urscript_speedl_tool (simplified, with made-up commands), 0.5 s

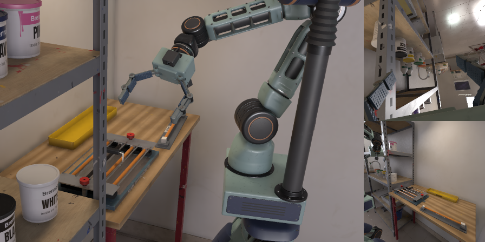R -57 436 1062, -41 58 -71, 90 11 -43, 138. Base. Camera 795, 3 39 92, 100 -7 0

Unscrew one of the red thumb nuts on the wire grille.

speedl(in_tool([0.000, 0.000, 0.000, 0.00, 0.00, 0.00]), a=5)
rq_move(0)
set_base([0.027, -0.121, 0.000])
